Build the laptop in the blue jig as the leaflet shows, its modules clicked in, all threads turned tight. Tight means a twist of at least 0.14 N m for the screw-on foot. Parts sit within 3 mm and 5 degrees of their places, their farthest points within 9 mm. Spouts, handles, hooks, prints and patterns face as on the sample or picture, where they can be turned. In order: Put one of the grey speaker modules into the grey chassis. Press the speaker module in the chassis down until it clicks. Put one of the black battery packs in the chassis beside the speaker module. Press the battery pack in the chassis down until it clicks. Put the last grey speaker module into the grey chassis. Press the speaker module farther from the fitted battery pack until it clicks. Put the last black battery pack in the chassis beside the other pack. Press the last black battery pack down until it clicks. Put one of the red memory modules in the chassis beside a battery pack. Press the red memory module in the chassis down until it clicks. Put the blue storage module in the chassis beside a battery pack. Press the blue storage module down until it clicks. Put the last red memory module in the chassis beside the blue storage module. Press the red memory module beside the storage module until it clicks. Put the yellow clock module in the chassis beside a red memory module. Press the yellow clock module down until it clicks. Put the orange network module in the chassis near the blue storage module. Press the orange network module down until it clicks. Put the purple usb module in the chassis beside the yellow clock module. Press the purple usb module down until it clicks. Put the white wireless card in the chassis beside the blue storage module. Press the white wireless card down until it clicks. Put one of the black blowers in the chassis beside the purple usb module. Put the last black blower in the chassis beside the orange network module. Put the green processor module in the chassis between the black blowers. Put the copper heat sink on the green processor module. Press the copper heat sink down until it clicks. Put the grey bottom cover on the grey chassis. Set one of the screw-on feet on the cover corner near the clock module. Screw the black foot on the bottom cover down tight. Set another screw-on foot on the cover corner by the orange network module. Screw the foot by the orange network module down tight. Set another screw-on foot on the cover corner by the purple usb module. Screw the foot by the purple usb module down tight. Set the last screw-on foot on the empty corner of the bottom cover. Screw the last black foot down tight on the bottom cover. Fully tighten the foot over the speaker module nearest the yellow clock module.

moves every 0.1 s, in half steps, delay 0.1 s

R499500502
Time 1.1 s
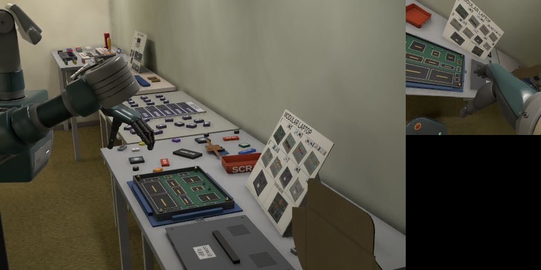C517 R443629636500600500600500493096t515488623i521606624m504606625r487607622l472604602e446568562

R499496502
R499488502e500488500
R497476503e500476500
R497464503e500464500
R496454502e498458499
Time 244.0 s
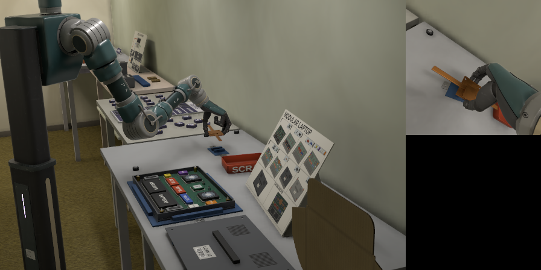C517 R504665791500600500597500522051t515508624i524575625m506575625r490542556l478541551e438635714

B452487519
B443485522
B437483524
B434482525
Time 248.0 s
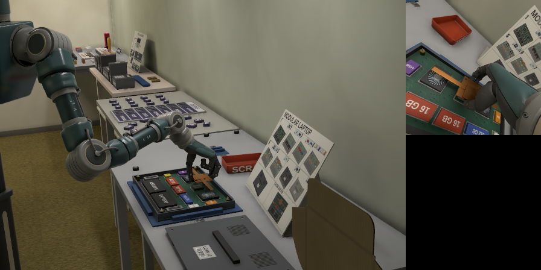C517 R492671683500600500594500535051t514508624i524574625m506574625r490543556l478541551e416629610

hold
hold
Rt502524497m500488496
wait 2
R497498500
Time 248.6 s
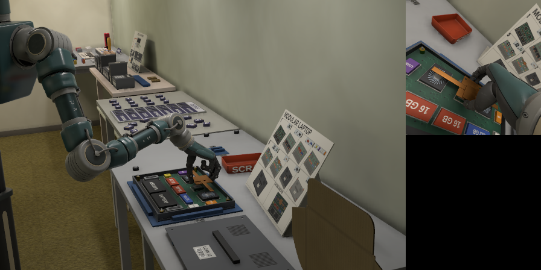C517 R492672683500600500594500535051t514508624i524574625m506574625r490543556l478541551e416630610

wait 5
R496502502
R496506502501502498500
R495508503500502497500
R495508503
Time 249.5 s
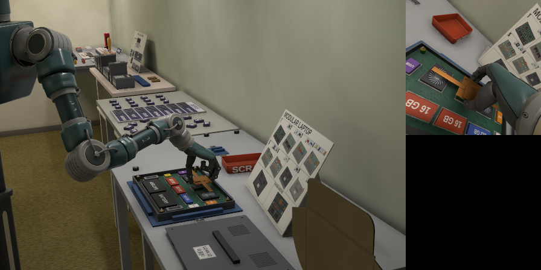C517 R492673684500600500594500534051t514508624i524574625m506574625r490543556l478541551e415630611

R495508503
R493508502498502499500
R494506501t503524497
R497506500
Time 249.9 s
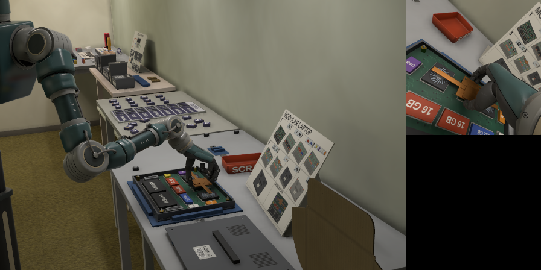C517 R491675684501600499594499533051t514508624i524574625m506574625r490543556l478541551e414631612

R498506499
R497506500
R497504500
R497506500
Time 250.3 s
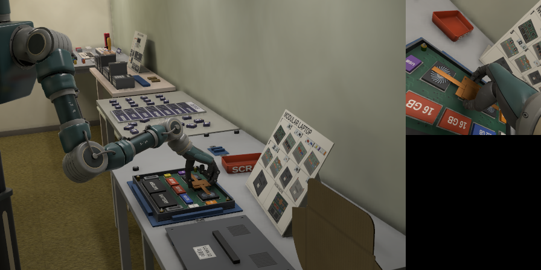C517 R491676684502600499594499533051t516508625i524575625m506574625r490543556l478541551e414631612

hold
Rt500524498
hold
hold
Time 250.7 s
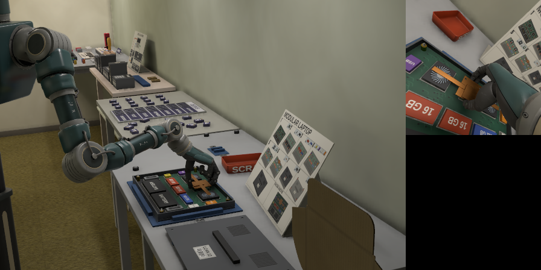C517 R492676684502600499594498533051t515508625i524574625m506574625r490543556l478541551e414631612

R497498500500500500500
hold
hold
hold
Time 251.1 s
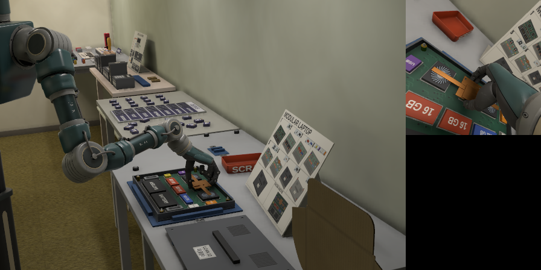C517 R492676684502600499594498533051t515508625i524574625m506574625r490543556l478541551e414631612

R497500500t501515499i499493499m500493498
R497504500t500503500i500499500m500499500
R498504499499500502500t500499500i500501500m500501500
R498504499t500499500i500502500m500502500
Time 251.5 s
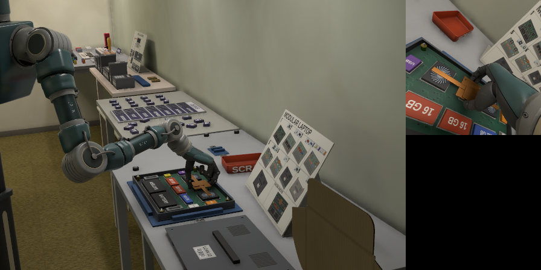C517 R491676684502600499594498533053t514507625i524575625m506575625r490543556l478541551e414631612

Rt500498500i500502500m500502500
Rt500498500i500502500m500503500
Rt501496500i500503500m500505500
Rt501498500m500506501
R496504499t500501500m500506501
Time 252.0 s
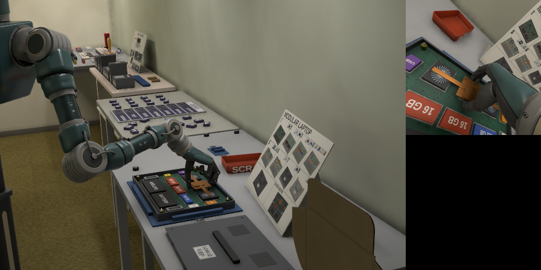C517 R491676684502600499594498533059t515503625i524579625m506575624r490543556l478541551e414631612

R491502498t500503500m500507501
R490502497t500504500
R493500497m499505501
R496496499
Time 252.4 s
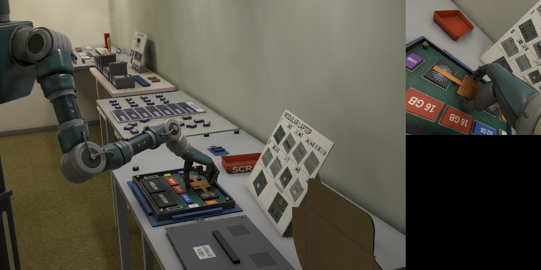C517 R490676684502600499594499533059t515507625i524581625m506581625r490543556l478541551e413631611

R497490500i500498500
R498482499i500497500m500501500
R498476499m500499500
R504478501501500498500m501497499
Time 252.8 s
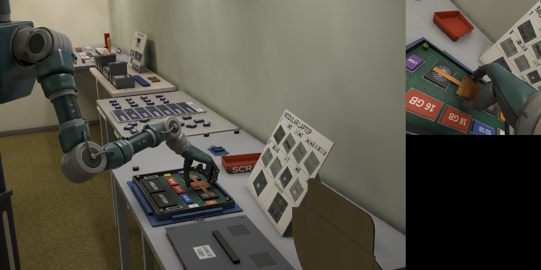C517 R490674684501600499594499533059t515507625i524579625m506583625r490543556l478541551e413631611

R522484508505500494500t500501500i500505500m501501500r500499502l500499502
R538488513506498489500r500498506l500498505
R546494514506498487500t500502500r500499505l500499504
R537500512504500488500m500502500r500499503
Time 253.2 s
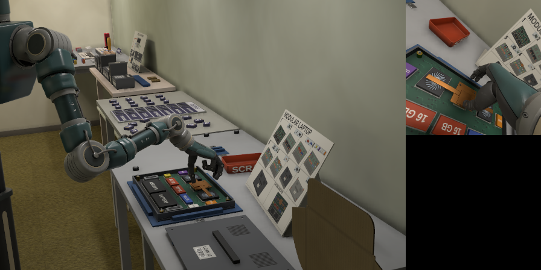C517 R497671686507600502594493534060t515508625i524584626m507583625r490541561l478540555e416631613

R521506506r500500502l501500502
R504510501501500498500r500500502
R497514500r500500502l500500502
R496520499r500500502l500500502
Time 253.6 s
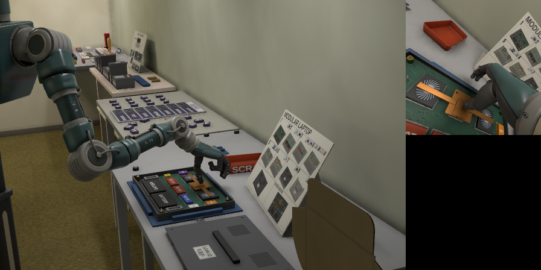C517 R500672687510599504594490534060t515509625i524584625m506585625r490541563l479540557e417631614

R496528499r500500502
R497532497r500500502
R497534497
R497534497l501499501
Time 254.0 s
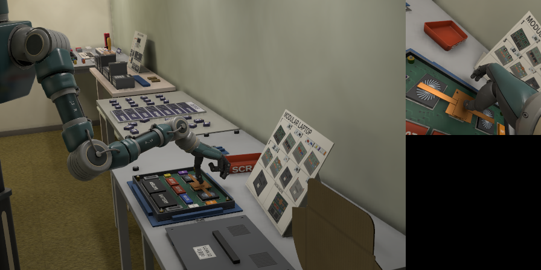C517 R500673687509600504594490534061t514508624i524584625m506585625r490541565l478540559e418631615

Rt501501500
hold
hold
Rt501502501
hold
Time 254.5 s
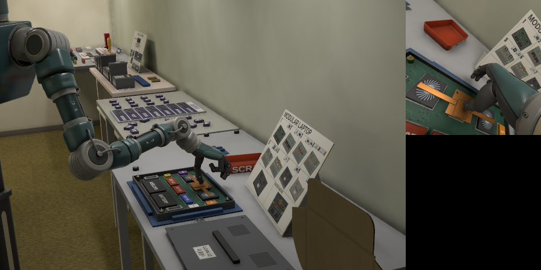C517 R500673687508600504594491534061t515508624i524584625m506585625r490541566l479539560e418631615

R494524498t501503501
R494516498
R494506498t501503501
R494494498
R488482498
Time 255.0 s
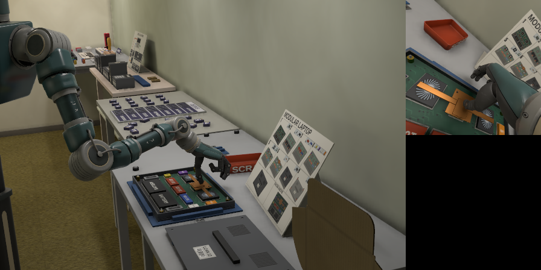C517 R500673687508600503594492534059t516510625i524584625m506585625r490541566l479539560e418631614

R481472495500500497500t500501501
R457474486499500502500t500499500
R434482477498500506500t499498500
R419492473498500509500
